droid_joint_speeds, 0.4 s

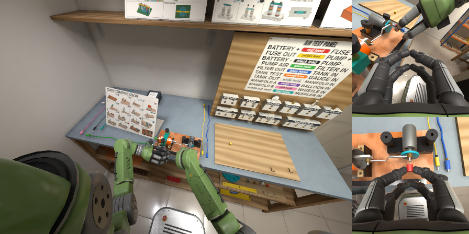R joints -42 -41 78 61 131 88 -68, 460 18 67, 54 -2 -84, -5 -100 -1, 8, tips 18 -13 146, 18 12 146, -18 6 146, -18 -4 147. L joints 31 -29 57 58 118 -140 60, 398 139 78, 14 -91 -38, -92 -26 30, 0, tips 18 5 146, 18 -8 146, -18 -7 145, -18 6 146. Torso joints 787. Base. Camera 109 19 772, 65 15 -74, 23 -97 0

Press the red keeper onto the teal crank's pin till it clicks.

[0.02, 0.02, -0.01, -0.01, 0.01, -0.01, -0.01, 1.00, 0.000, 0.000, 0.000, 0.000, 0.000, 0.000, 0.000, 0.000, 0.000, 0.000, 0.000, 0.000, 0.00, 0.00, 0.00, 0.00, 0.00, 0.00, 0.00, 1.00, 0.000, 0.000, 0.000, 0.000, 0.000, 0.000, 0.000, 0.000, 0.000, 0.000, 0.000, 0.000, 0.000, 0.000, 0.000, 0.000]
